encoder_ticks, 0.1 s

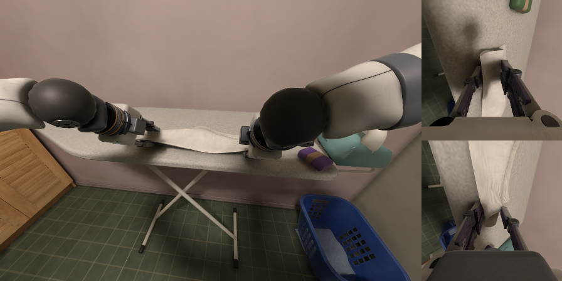R joints 154 25 63 124 -109 -71 16, 473 -88 916, 71 -5 -71, 70 -6 71, 36. L joints 152 58 60 127 -114 -62 -19, 499 220 917, 71 -5 -70, 70 -5 71, 36. Torso joints 378. Camera 153 6 1154, 82 6 -58, 7 -100 0
3798,2337,2761,3462,806,1236,2235,36,3779,2711,2728,3488,752,1346,1837,36,378

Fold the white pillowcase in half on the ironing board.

3798,2337,2761,3462,805,1236,2235,36,3779,2710,2728,3488,752,1346,1837,36,378
